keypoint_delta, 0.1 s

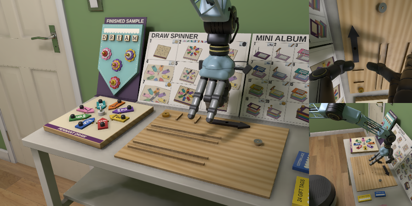R 170 422 885, -5 100 -7, -56 -8 -83, 31, tips 0 -28 158, 30 125 157, 0 26 161, -30 122 159. Camera 495, -3 40 92, 100 8 0

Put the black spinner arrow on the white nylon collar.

R505506499503501505500501496t500500500i500500500m500500500r500503497
